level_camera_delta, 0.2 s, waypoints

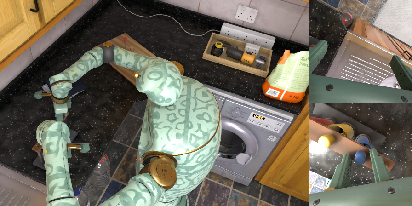R -322 1086 845, -16 99 -6, -32 0 95, 32. L -227 960 526, 0 100 0, -13 0 -99, 110. Base. Camera 1256, 7 75 66, 100 -9 0

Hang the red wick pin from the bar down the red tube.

R502473507500500500500 L500500500 B500500500
